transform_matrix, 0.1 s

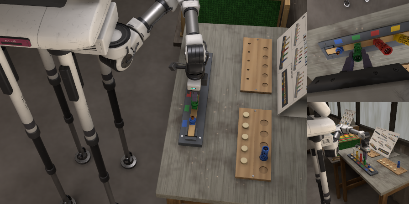R 549 -70 986, 0 0 -100, -2 100 0, 23. Base. Camera 683 -1177 2352, -16 60 -78, 98 18 -7
matrix: -1.000 -0.021 -0.003 0.549 -0.021 1.000 0.002 -0.070 0.003 0.002 -1.000 0.986; gripper: 0.023
base: 0.000 0.000 0.000

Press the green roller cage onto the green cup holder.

matrix: -1.000 -0.021 -0.004 0.549 -0.021 1.000 0.003 -0.070 0.004 0.003 -1.000 0.978; gripper: 0.013
